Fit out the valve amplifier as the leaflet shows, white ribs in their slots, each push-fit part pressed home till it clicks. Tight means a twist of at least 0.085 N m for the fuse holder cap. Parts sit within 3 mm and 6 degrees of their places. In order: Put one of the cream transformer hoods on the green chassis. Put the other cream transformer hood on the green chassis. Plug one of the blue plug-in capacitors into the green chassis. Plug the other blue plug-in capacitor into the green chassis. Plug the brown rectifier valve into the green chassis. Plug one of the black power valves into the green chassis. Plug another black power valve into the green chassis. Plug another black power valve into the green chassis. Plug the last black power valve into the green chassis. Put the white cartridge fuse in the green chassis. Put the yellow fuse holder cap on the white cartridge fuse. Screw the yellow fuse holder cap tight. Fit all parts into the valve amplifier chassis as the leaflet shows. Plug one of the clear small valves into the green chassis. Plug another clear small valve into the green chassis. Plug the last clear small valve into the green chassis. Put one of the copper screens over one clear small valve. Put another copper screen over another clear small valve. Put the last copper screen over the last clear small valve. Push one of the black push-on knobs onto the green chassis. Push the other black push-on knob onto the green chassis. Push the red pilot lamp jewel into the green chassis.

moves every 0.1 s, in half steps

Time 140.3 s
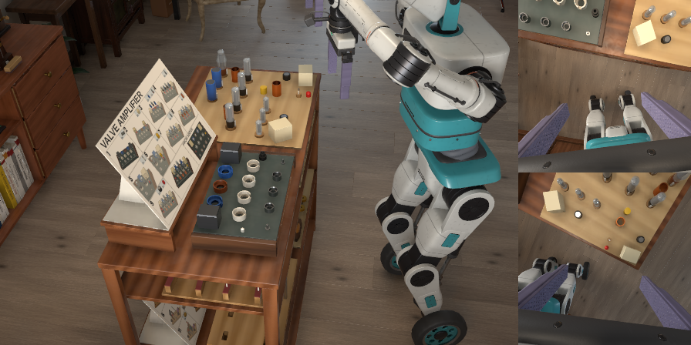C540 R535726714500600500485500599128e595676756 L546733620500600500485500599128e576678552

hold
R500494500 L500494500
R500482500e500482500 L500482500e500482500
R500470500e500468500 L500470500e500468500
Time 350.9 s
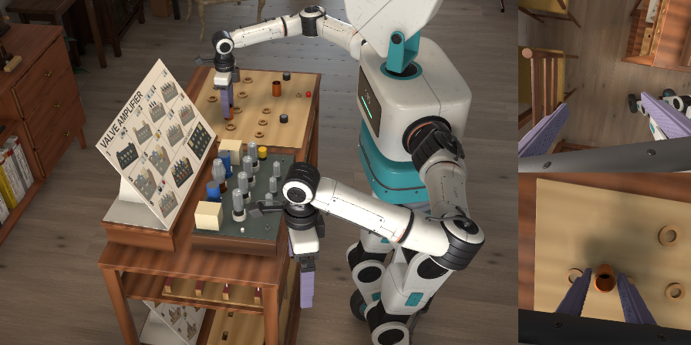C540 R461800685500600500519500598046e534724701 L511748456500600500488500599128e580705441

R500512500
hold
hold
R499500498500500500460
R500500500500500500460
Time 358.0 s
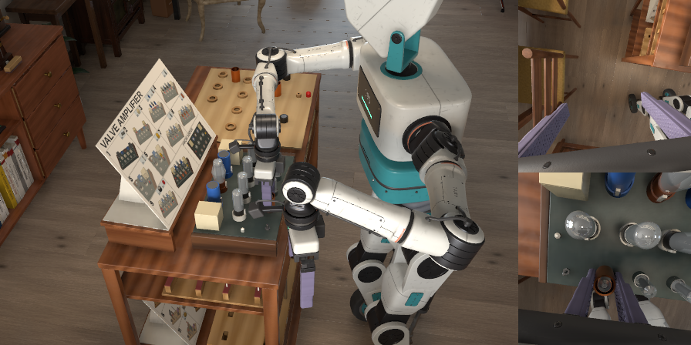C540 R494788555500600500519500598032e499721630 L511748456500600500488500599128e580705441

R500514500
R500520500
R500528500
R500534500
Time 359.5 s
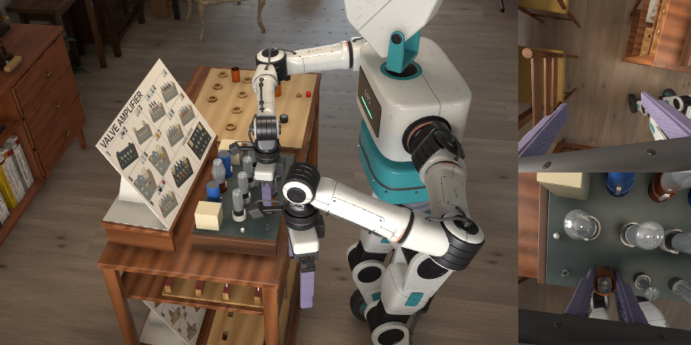C540 R494789555500600500519500598032e499722630 L511748456500600500488500599128e580705441

R500500500
hold
hold
hold
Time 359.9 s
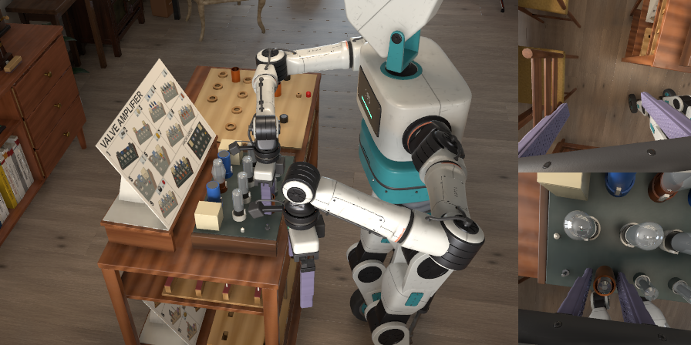C540 R494789555500600500519500598043e499722630 L511748456500600500488500599128e580705441

hold
hold
R500480500
R500456500
R501430504
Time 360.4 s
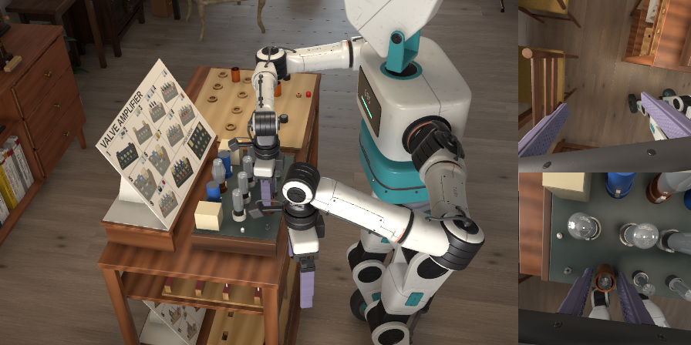C540 R494786555500600499519501598043e499720630 L511748456500600500488500599128e580705441

R501414512e500450510
R500414532
R503424554
R505448577
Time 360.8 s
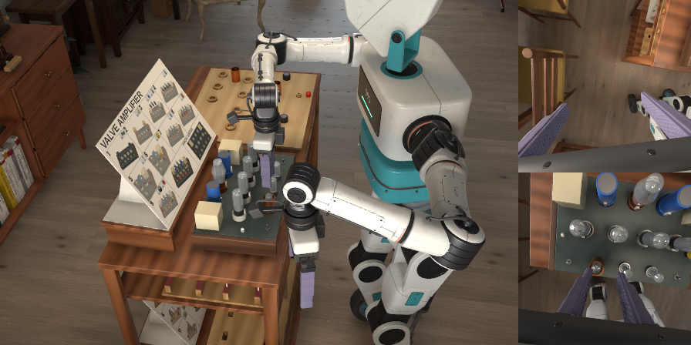C540 R494768560500600499519501598043e499710636 L511748456500600500488500599128e580705441

R505470594
R504492604
R504508604
R506518606e528510595
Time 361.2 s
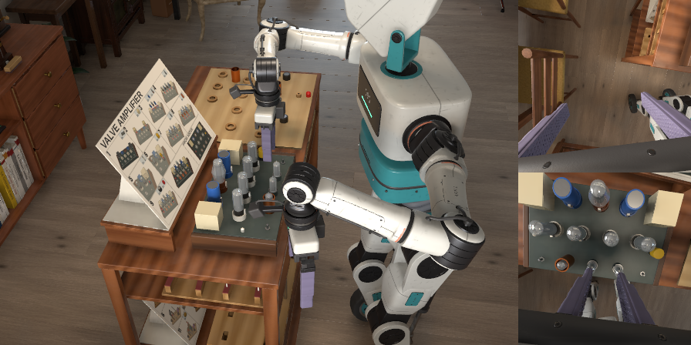C540 R496763583500600499519501598043e502711657 L511748456500600500488500599128e580705441

R507518605503500500503
R507518605
R504520604502500499500
R504520604
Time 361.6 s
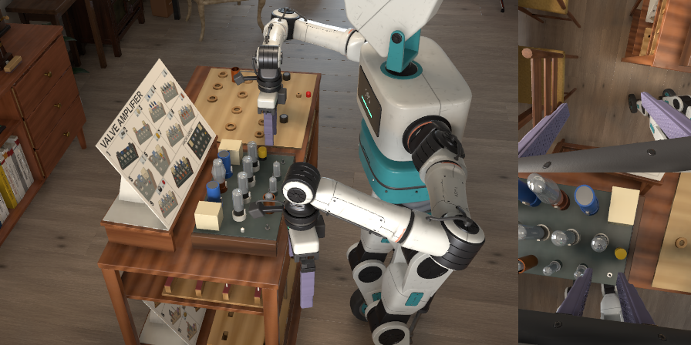C540 R497767606499600499519501598046e511714679 L511748456500600500488500599128e580705441

R506518603
R506518603
R506518606
R506518606
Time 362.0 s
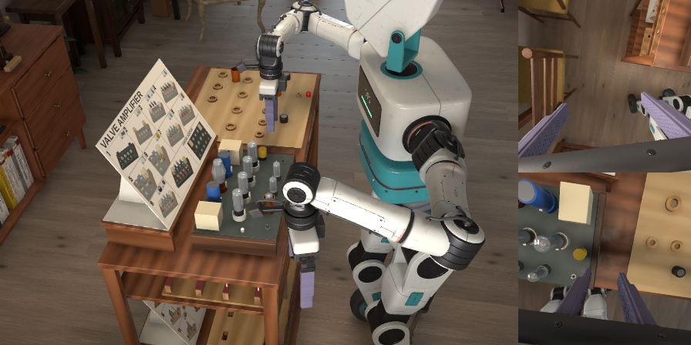C540 R498771626500600499519501598046e528717697 L511748456500600500488500599128e580705441

R504518604
R504518604
R506518603
R506518603
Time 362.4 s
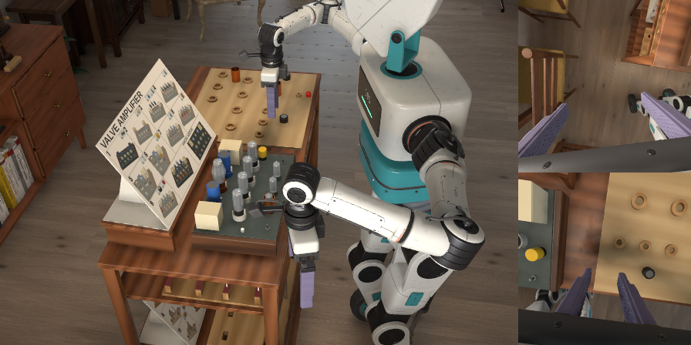C540 R500775651500600499519501598046e548717709 L511748456500600500488500599128e580705441

R506518606
R506518606
R504518604
R506520603
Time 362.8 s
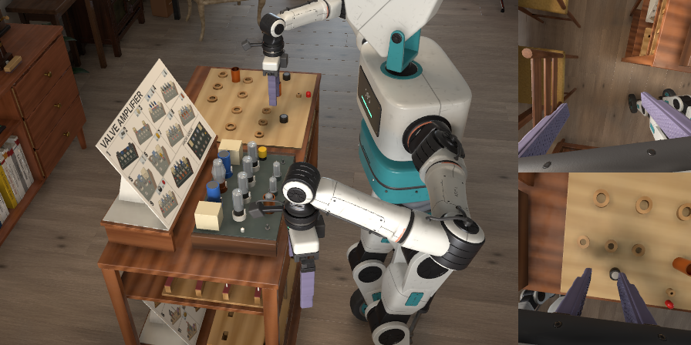C540 R501779671500600499519501598046e565716713 L511748456500600500488500599128e580705441

R506518603e549498507
R504518604e542502505
R504518604e534500500
R506518603e527496501
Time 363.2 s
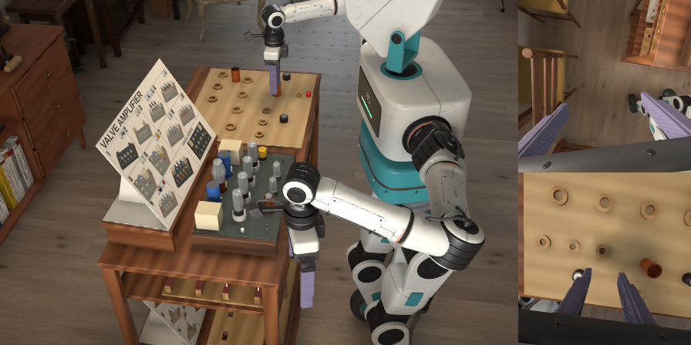C540 R502783694500600499519501598046e575715714 L511748456500600500488500599128e580705441

R507518600e517498500
R505516587
R504514573503500500500
R503516549
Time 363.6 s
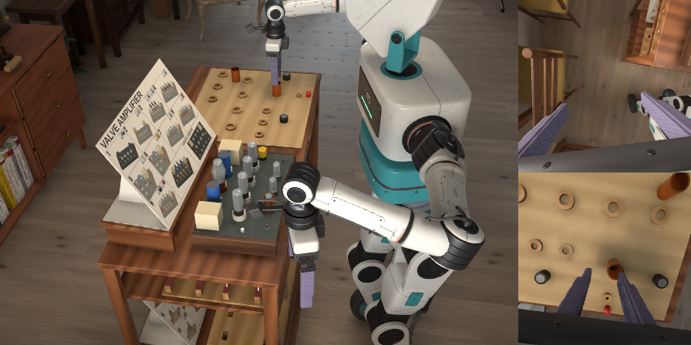C540 R503787716500600499519501598046e578715714 L511748456500600500488500599128e580705441

R501518526
R500512510
hold
hold
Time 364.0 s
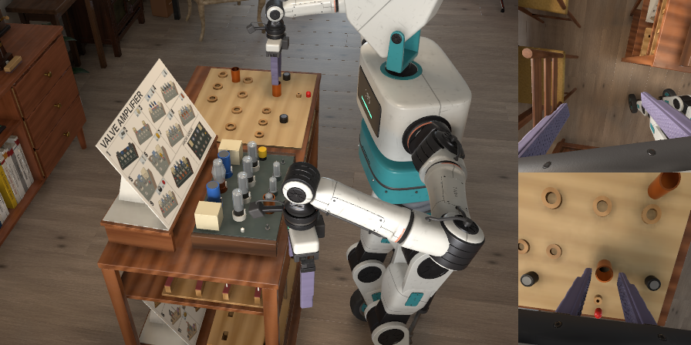C540 R503790720500600500519500598046e578715714 L511748456500600500488500599128e580705441

hold
hold
R500520500
R500540500
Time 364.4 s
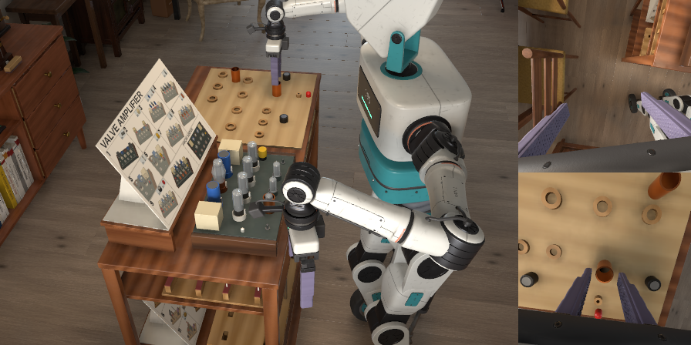C540 R503791720500600500519500598046e578715714 L511748456500600500488500599128e580705441

R500544500
R500538500
R500530497
R499522498
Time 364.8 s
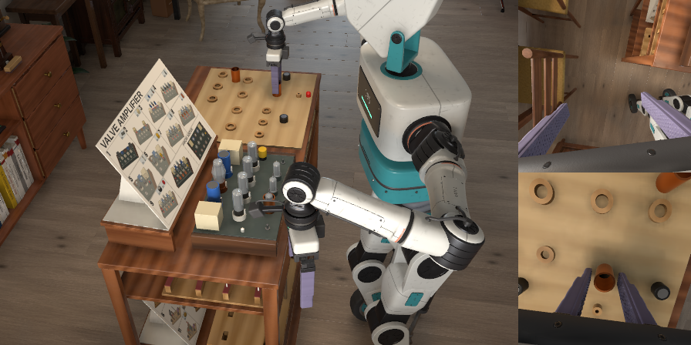C540 R503799720500600500519500598046e576715714 L511748456500600500488500599128e580705441

R500512500
hold
hold
R500500500500500500460
R500500500500500500460
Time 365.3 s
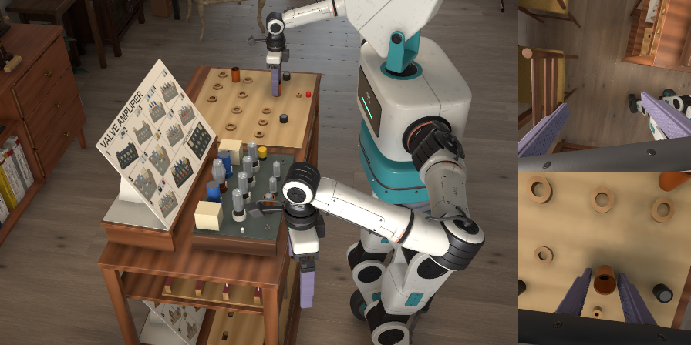C540 R504801720500600500519500598046e576715714 L511748456500600500488500599128e580705441

R500500500500500500460
R500500500500500500460
R500500500500500500490
R500500500500500500490
R500500500500500500490
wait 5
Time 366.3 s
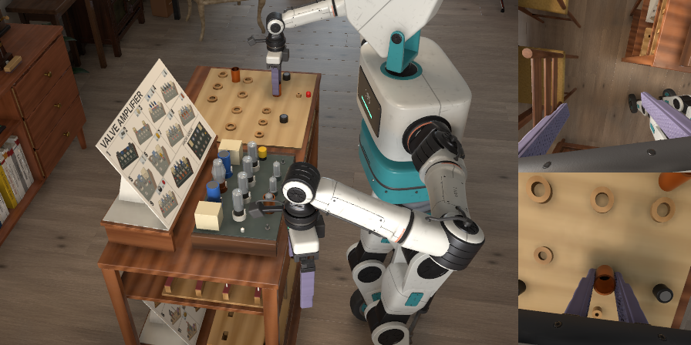C540 R504801720500600500519500598032e576715714 L511748456500600500488500599128e580705441

R499482491
R498466477
R498462448
R497468422
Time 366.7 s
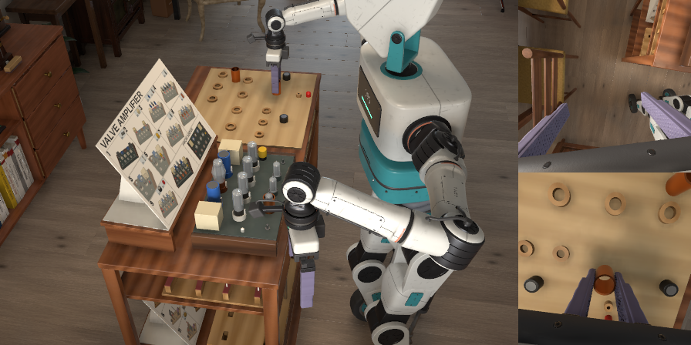C540 R503795714500600500519500598032e577714714 L511748456500600500488500599128e580705441

R497472405
R497474395
R496474393
R496474393
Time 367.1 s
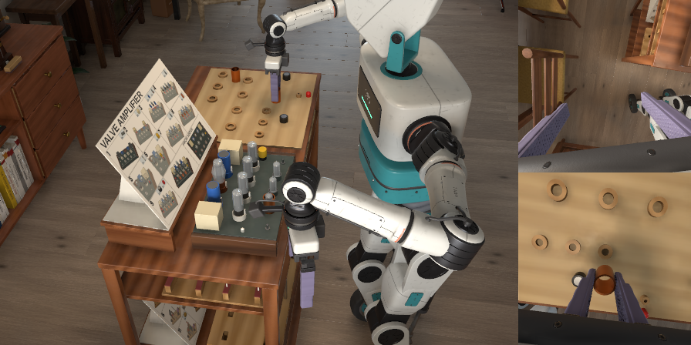C540 R502789692500600501519499598032e574715714 L511748456500600500488500599128e580705441

R496474393
R494474394
R494474394
R496474393
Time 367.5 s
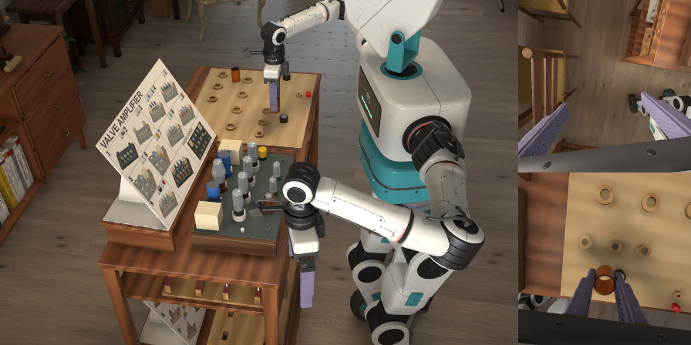C540 R501784669500600501519499598032e562717713 L511748456500600500488500599128e580705441

R496472393e422504479 Le498500501
R496472393e415498472
R494472394
R496476393
